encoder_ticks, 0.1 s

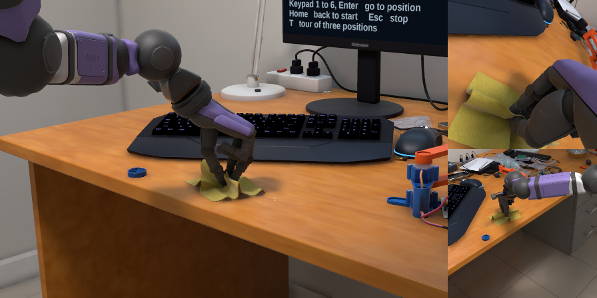R joints -34 13 76 57 -53 1, 487 139 19, -1 0 -100, 91 -41 -1, 0, tips 14 37 122, 24 48 119, 6 50 123, -8 28 64, -17 31 56. Torso joints 399. Camera -297 -702 368, 65 71 -26, 73 -68 -3
1666,2193,2914,2693,1448,2065,0,14,37,122,24,48,119,6,50,123,-8,28,64,-17,31,56,399

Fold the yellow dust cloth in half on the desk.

1657,2197,2940,2743,1440,2013,0,17,54,115,22,43,117,5,43,119,-8,28,63,-17,31,57,399
